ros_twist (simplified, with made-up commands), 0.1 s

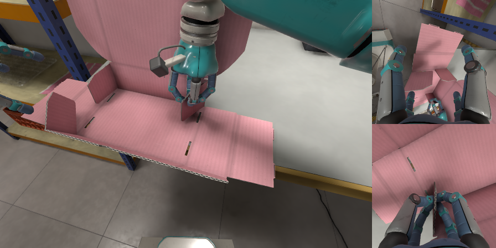R 422 -1 835, -10 8 -99, 99 9 -9, 0, tips 0 -4 119, 10 0 119, 0 9 119, -8 0 118. L 399 332 886, 42 -31 -85, 70 71 9, 126, tips 0 73 123, 72 0 123, 0 -72 123, -73 0 123. Base. Head 1 51. Camera 149 2 1090, 63 2 -78, 2 -100 0

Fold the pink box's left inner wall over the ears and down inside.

right_twist: {linear: {x: 0.000, y: 0.000, z: 0.000}, angular: {x: 0.00, y: 0.00, z: 0.00}}
right_gripper: {position: 0.000}
right_thumb: {thumb_x: 0.000, thumb_y: 0.000, thumb_z: 0.000}
right_index: {index_x: 0.000, index_y: 0.000, index_z: 0.000}
right_middle: {middle_x: 0.000, middle_y: 0.000, middle_z: 0.000}
right_ring: {ring_x: 0.000, ring_y: 0.000, ring_z: 0.000}
left_twist: {linear: {x: -0.083, y: 0.077, z: -0.153}, angular: {x: -0.34, y: 0.00, z: 0.28}}
left_gripper: {position: 0.126}
left_thumb: {thumb_x: 0.000, thumb_y: 0.000, thumb_z: 0.000}
left_index: {index_x: 0.000, index_y: 0.000, index_z: 0.000}
left_middle: {middle_x: 0.000, middle_y: 0.000, middle_z: 0.000}
left_ring: {ring_x: 0.000, ring_y: 0.000, ring_z: 0.000}
cmd_vel: {linear: {x: 0.000, y: 0.000}, angular: {z: 0.00}}
head: {pan: 0.00, tilt: 0.00}
